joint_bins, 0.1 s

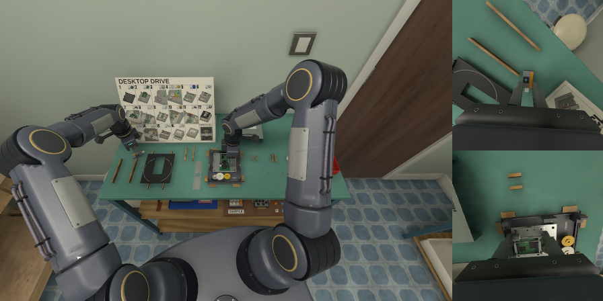R joints -2 46 3 101 -36 40 -41, 477 -160 32, 1 0 -100, -97 26 -1, 62. L joints 10 60 10 61 -33 62 -59, 621 254 39, 0 1 -100, 94 34 0, 19. Torso joints 540. Base. Head -15 54. Camera 44 -18 724, 56 -15 -82, -26 -97 0

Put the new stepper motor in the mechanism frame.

127 128 127 129 127 126 129 178 128 128 128 128 128 128 128 45 128 128 128 128 128 128
